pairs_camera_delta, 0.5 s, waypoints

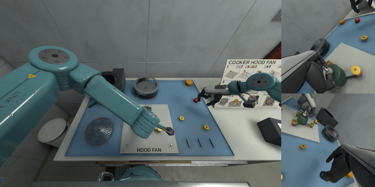R 358 47 530, 0 66 75, -78 -47 42, 19, tips 15 23 124, 16 71 125, 6 43 74. L 38 135 487, 0 66 75, -10 75 -66, 9, tips 18 -30 107, 18 -63 108, 6 -44 63. Base. Head 0 49. Camera 1332, 0 -66 -75

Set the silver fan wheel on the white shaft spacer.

R: grip=-1 thumb thumb_x=-1 thumb_y=+0 thumb_z=+0 index index_x=+0 index_y=+1 index_z=+0 middle middle_x=+0 middle_y=+0 middle_z=+0 | L: position x=+0 y=-58 z=-13 rotation rx=+0.0 ry=+0.9 rz=+1.0 grip=+12 thumb thumb_x=-1 thumb_y=+8 thumb_z=+0 index index_x=-1 index_y=-9 index_z=+0 middle middle_x=+0 middle_y=+1 middle_z=+10 | base forward=+0 left=+0 turn_left=+0.0 | head pan=-0.2 tilt=+0.1
